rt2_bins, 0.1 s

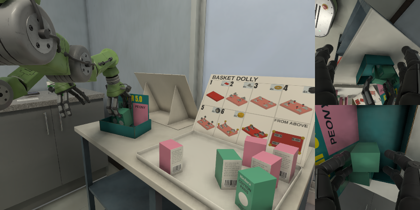R 501 159 96, 28 9 -96, -91 -29 -30, 65, tips 18 -41 147, 18 41 147, -18 41 146, -18 -41 146. L 337 301 115, 33 -17 -93, 82 55 19, 126, tips 19 74 147, 18 -74 146, -18 -74 146, -18 74 147. Base. Camera 51 -587 320, 66 72 -23, 73 -68 -1

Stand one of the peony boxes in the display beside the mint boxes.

0 127 127 136 128 128 128 122 128 128 128 128 128 128 128 128 128 128 128 128 128 128 128 128 128 128 1 128 128 128 128 128 128 128 128 128 128 128 128 128 128 128
